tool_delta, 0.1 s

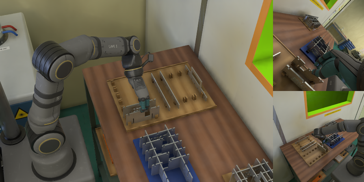R 18 922 810, 0 100 0, 32 0 -95, 10, tips 13 28 104, 18 51 105, 4 50 105. Base. Camera 1015, 0 72 69, 100 0 0

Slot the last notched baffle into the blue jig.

R500500505499500500501t500500500i501500501m500500500 B500500500
